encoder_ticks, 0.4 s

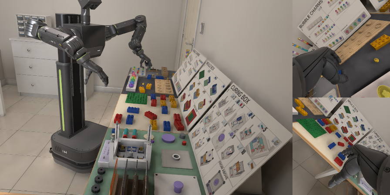R joints -35 108 24 79 132 -51 -44, 519 -485 167, 0 0 -100, 87 50 0, 81, tips 13 -10 103, 18 89 104, 3 90 105, -11 90 102, -24 88 86. L joints 122 44 -134 132 55 -72 118, 460 194 97, 0 -1 -100, -91 -41 0, 13, tips 15 -21 91, 14 -57 92, 5 -36 63, -8 -34 55, -18 -33 50. Torso joints 635. Base. Camera 1171 -1316 515, -39 85 -36, 90 44 8
1652,3273,2316,2952,3546,1468,1552,81,13,-10,103,18,89,104,3,90,105,-11,90,102,-24,88,86,3432,2553,518,3546,2679,1225,3389,13,15,-21,91,14,-57,92,5,-36,63,-8,-34,55,-18,-33,50,635,0,0,2048

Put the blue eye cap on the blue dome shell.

1652,3274,2316,2952,3546,1468,1553,81,13,-10,103,18,89,104,3,90,105,-11,90,102,-24,88,86,3470,2707,454,3438,2692,1217,3307,13,15,-21,91,14,-57,91,5,-37,62,-8,-34,55,-18,-33,50,634,0,0,2048
